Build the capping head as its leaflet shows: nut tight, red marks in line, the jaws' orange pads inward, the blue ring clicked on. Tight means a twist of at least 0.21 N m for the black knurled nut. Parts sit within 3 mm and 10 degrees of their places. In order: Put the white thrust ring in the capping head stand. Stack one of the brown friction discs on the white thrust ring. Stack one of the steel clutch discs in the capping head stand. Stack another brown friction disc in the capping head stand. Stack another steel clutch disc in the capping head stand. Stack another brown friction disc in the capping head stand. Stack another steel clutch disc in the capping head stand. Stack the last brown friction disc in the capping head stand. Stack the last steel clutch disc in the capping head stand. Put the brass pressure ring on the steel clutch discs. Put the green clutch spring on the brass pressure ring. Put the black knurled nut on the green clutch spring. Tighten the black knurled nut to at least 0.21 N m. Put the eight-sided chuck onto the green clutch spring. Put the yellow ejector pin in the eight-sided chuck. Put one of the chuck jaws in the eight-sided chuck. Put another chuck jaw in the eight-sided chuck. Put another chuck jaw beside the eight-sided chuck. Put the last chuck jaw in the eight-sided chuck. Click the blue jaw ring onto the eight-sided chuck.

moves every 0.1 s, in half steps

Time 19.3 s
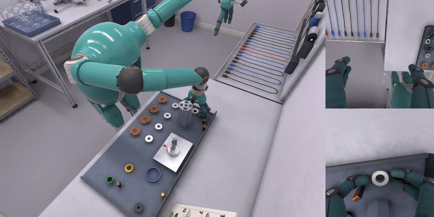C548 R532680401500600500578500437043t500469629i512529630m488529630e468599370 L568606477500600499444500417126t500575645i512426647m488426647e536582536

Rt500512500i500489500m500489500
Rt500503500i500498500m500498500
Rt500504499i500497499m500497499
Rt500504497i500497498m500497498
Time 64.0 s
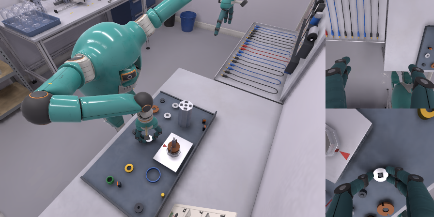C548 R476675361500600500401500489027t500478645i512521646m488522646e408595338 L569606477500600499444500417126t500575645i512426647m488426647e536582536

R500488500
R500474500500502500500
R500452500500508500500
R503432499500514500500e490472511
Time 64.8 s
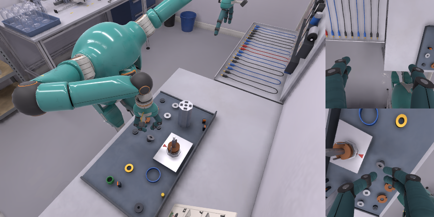C548 R477653360501600500400501509015t500484644i512516646m488516646e405588341 L568606478500600499444500417126t500575645i512426647m488426647e536582536

Rt500497501i500502501m500501501
hold
R501500503499502502500t500491502i500508501m500507501
R506502510495508502500t500487501i500513500m500513500
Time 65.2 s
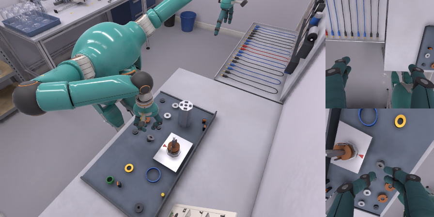C548 R478652360500600500400500510019t500481645i512518646m488518647e406588341 L568606477500600499444500417126t500575645i512426647m488426647e536582536

R512506515488514505500i500511500
R513514518483520507500
R514522516479524509500t500497500
R511524513480526512500
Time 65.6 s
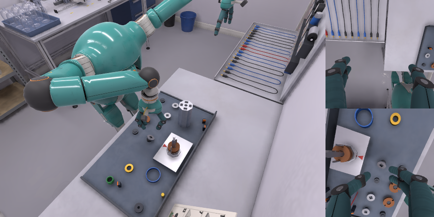C548 R480655364494599488403497523041t500471646i512528646m488529646e415585343 L569606477500600499444500417126t500575645i512426647m488426647e536582536

R509524509479526514500
R505526507481526515500
R505526507481526515500
R504526505481526515500
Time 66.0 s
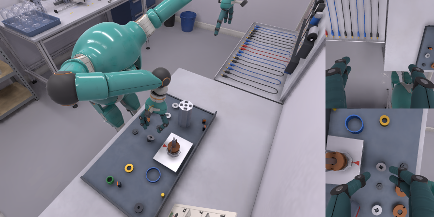C548 R481661365480595476410492543042t500470646i512529646m488529646e429584347 L569606477500600499444500417126t500575645i512426647m488426647e536582536

R505526503483524516500e559498526
R504528502485524517500
R504528502485524517500
R502528501488522514500
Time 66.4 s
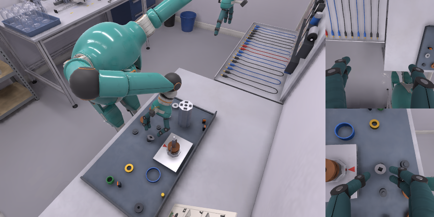C548 R482666365463588470421488560042t500470646i512529646m488529646e441586352 L569606477500600499444500417126t500575645i512426647m488426647e536582536

R502524501490516511500
R500512500495508506500
hold
R500500500
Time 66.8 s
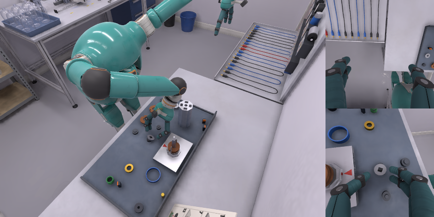C548 R482669365456584469427487567042t500470646i512529646m488529646e446588354 L569606477500600499444500417126t500575645i512426647m488426647e536582536

hold
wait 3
R496506498
R493512496
R490520493
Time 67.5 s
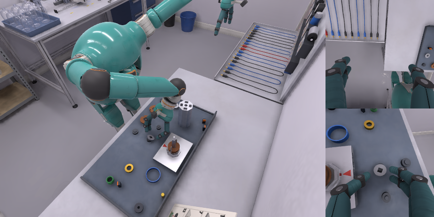C548 R481671365456584469426487566042t500470646i512529646m488529646e446588353 L569606477500600499444500417126t500575645i512426647m488426647e536582536

R489524492500498500500
R489522492
R492514494
hold
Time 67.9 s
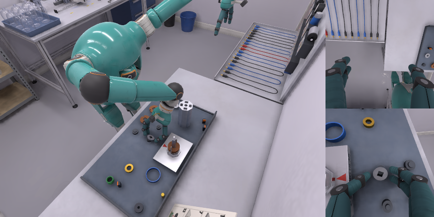C548 R479674363457584468426487566041t500471645i512529646m488529646e445590352 L569606478500600499444500417126t500575645i512426647m488426647e536582536

R496506498500500500500
hold
hold
Rt500508500i500492500m500492500
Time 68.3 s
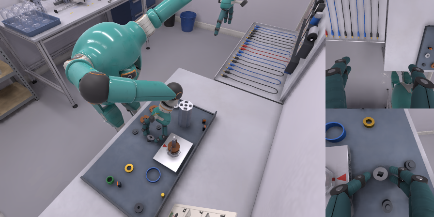C548 R479675363458585468425488565041t500471645i512528646m488529646e445590352 L569606478500600499444500417126t500575645i512426647m488426647e536582536

Rt500501500i500499500m500499500
Rt500505499i500496499m500496499
Rt500511497i500493498m500493498
Rt500515496i500490498m500490498
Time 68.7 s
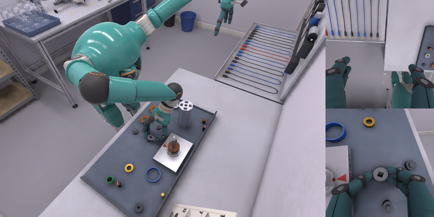C548 R479675363458585468425488566028t500477644i512522645m488523645e445590352 L569606477500600499444500417126t500575645i512426647m488426647e536582536

hold
Rt500510497i500492498m500492498
hold
Rm500492498
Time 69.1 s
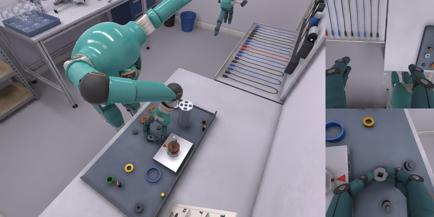C548 R479675363457585468426487566025t500479644i512521645m488521645e445590352 L569606477500600499444500417126t500575645i512426647m488426647e536582536

hold
hold
R502498501
R506492505
R515490510
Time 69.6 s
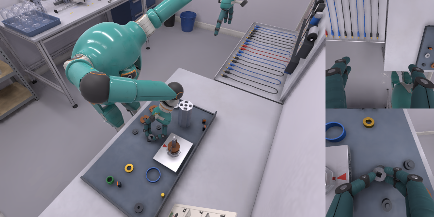C548 R480674364457584468426487566018t500482643i512517645m488518645e445590352 L568606477500600499444500417126t500575645i512426647m488426647e536582536

R519492515t500506499i500496500m500496500
R518494514t500504499i500498500m500498500
R513496509t500505499
R507498504i500496500m500496500
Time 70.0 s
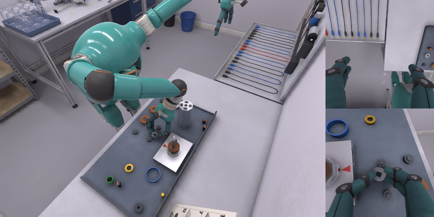C548 R483673367457584468426487566018t500483644i512517645m488518645e448590354 L569606477500600499444500417126t500575645i512426647m488426647e536582536

Rt500506499
R500500500i500496499m500496499
Rt500507498i500495498m500495498
Ri500495499m500495499
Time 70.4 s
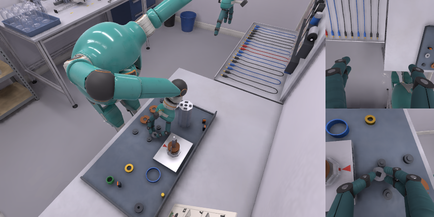C548 R483673367457584468426487566017t500482645i512516645m488517645e448590355 L569606477500600499444500417126t500575645i512426647m488426647e536582536

Rt500506498i500497499m500497499
Ri500497500
R502500501t500505499i500498500m500498500
hold
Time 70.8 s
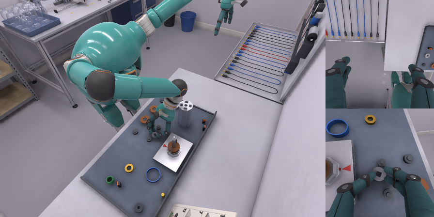C548 R483673367457584468426487566018t500483645i512517646m488518646e449590355 L569606477500600499444500417126t500575645i512426647m488426647e536582536

Rt500504499
Rt500503499i500498499m500498499
Rt500502499i500499499m500499499
R497500501503498495500
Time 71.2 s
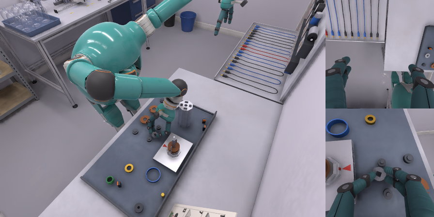C548 R483673367457585468426487565018t500483645i512517646m488518646e449590355 L569606477500600499444500417126t500575645i512426647m488426647e536582536

R495500504509492487500t500501499i500499500m500499500
R493500505516486481500t500502499
R491498504519484481500
R491500504520484479500t500503499
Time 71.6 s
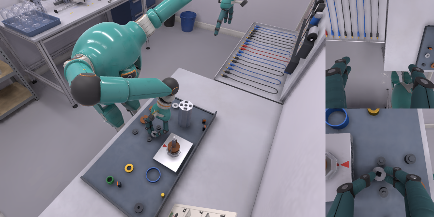C548 R482673368472593475418491556018t500482645i512518646m488518646e440589349 L568606477500600499444499417126t500575645i512426647m488426647e536582536

R493500505520484479500i500498499
R494500503520486479500
R494500503522486480500e438502477
R492502503521484482500m500498500
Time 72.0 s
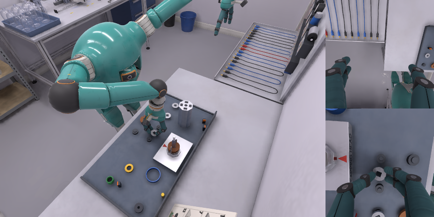C548 R481673369490599488411496545018t500482645i512517646m488518646e427589343 L569606477500600499444499417126t500575645i512426647m488426647e536582536

R492502503521484482500
R494504503519488485500
R495508502514492491500
R498508504507494495500
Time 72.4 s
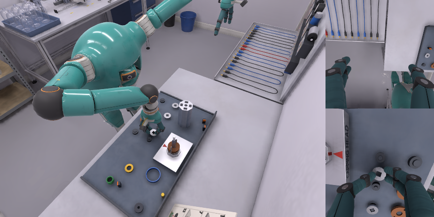C548 R480675370500600500407500538018t500482645i512517646m488518647e416592340 L568606477500600499444500417126t500575645i512426647m488426647e536582536

R499504502i500499500
hold
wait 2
Rt500501500i500499500m500499500
Rt500499500i500499500m500499500
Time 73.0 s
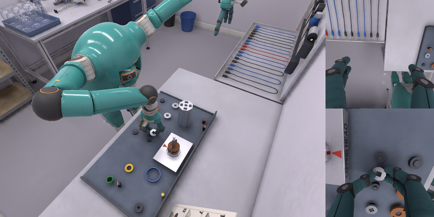C548 R480675370500600500407500537018t500482645i512518646m488518647e415593340 L569606477500600499444500417126t500575645i512426647m488426647e536582536

Rt500498500i500502500m500502500
Rt500497500i500503500m500503500
Rt500496500i500505500m500505500
Rt500490500i500510500m500510500
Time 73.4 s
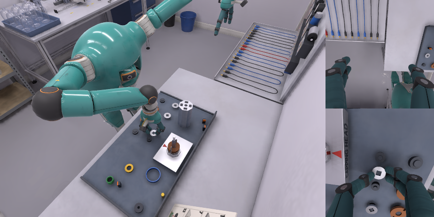C548 R480675370500600500407500537024t500479645i512520646m488521647e416593340 L569606477500600499444500417126t500575645i512426647m488426647e536582536

hold
hold
hold
hold
Rt500499501
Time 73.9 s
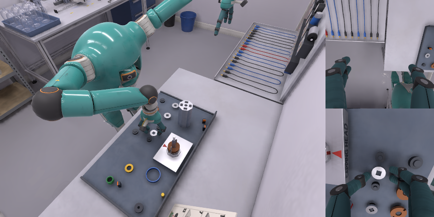C548 R480675370500600500407500537041t500470645i512529646m488529647e416593340 L569606477500600499444500417126t500575645i512426647m488426647e536582536

hold
R500496500
R500486500
R500478500
R500478500
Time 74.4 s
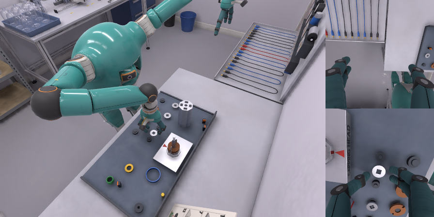C548 R480672370500600500407500537042t500470646i512529646m488529647e415592340 L569606477500600499444500417126t500575645i512426647m488426647e536582536

R500482500
hold
hold
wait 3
Rt500498501i500503501m500502501
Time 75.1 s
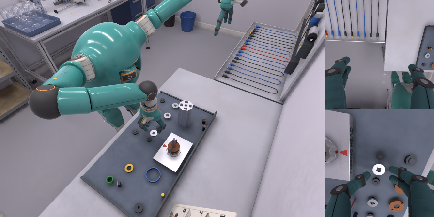C548 R480670370500600500407500537042t500470646i512529646m488529647e414591340 L569606477500600499444500417126t500575645i512426647m488426647e536582536

Rt500487503i500513503m500513503
Rt500471503i500524503m500529503
Rt500462499i500537500m500534500
Rt500469497i500533497m500531497
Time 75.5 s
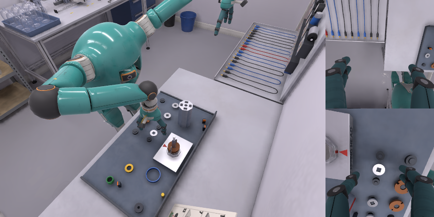C548 R480670370500600500407500537105t500438649i512559650m488559650e414591340 L569606477500600499444500417126t500575645i512426647m488426647e536582536

Rm500520496
Rt500492498i500510498
Rt500496499
Rt500498500
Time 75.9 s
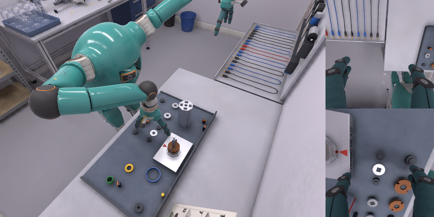C548 R480670370500600500407500537126t500425646i512574647m488574647e414591340 L569606477500600499444500417126t500575645i512426647m488426647e536582536

R503500499500506500500t500508500i500491500m500492500
R504502500500516500500t500512500i500487500m500488500
R504508500500520500500m500489500
R503512499500518500500t500508499i500490499m500490499
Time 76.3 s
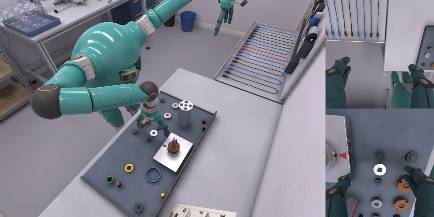C548 R481671370500600500412500547108t500436646i512562647m488562647e415591340 L569606477500600499444500417126t500575645i512426647m488426647e536582536

R501514498500514500500t500507499i500489499m500489499
R501516498t500506500i500489500m500489500
R500514500t500506500i500488500m500488500
Rt500507500i500487495m500487495
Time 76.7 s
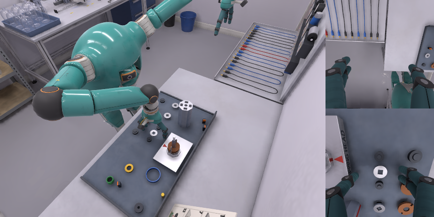C548 R481674370500600500414500551087t500444646i512548646m488548646e416592340 L569606477500600499444500417126t500575645i512426647m488426647e536582536

Rt500508500i500488492m500488492
R500500500t500509500i500487485m500487485
Rt500509497i500489488m500489488
Rt500509493i500496493m500496493
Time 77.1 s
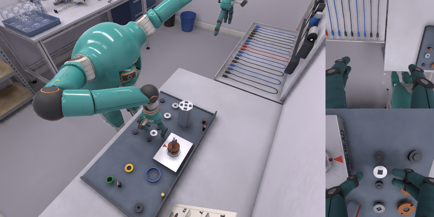C548 R481674370500600500414500551059t500455644i512531632m488531632e416593340 L569606477500600499444500417126t500575645i512426647m488426647e536582536

Rt500509490i500497497m500497497
Rt500513486
Rt500509495i500497499m500497499
Rt500502503i500496499m500496499
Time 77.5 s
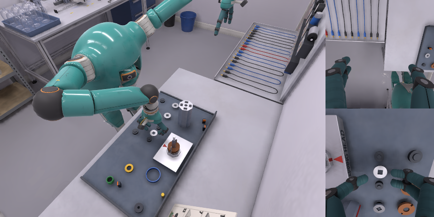C548 R481674370500600500414500551044t500468633i512529630m488529630e416593340 L569606477500600499444500417126t500575645i512426647m488426647e536582536

Rt500496503i500500501m500500501
Rt500501495i500501501m500501501
Rt500503493
Rt500502497
Rt500501500i500497499m500497499
Rt500501500i500500499m500500499
Rt500500499i500499499m500499499
Rt500503498i500498499m500498499
Rt500501499i500501500m500501500
Ri500502501m500502501
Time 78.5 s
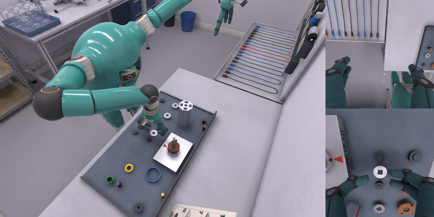C548 R481674370500600500414500551041t500470629i512528630m488528630e416593340 L569606477500600499444500417126t500575645i512426647m488426647e536582536

Ri500502501m500502501
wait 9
R500506500
R500514500
R500522500e511504501
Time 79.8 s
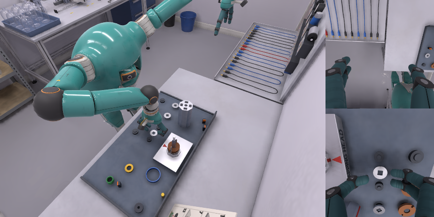C548 R481675370500600500414500551042t500470629i512529631m488529630e416593339 L569606477500600499444500417126t500575645i512426647m488426647e536582536

R500528500e511502501
R502524501
R500518500
R500508500
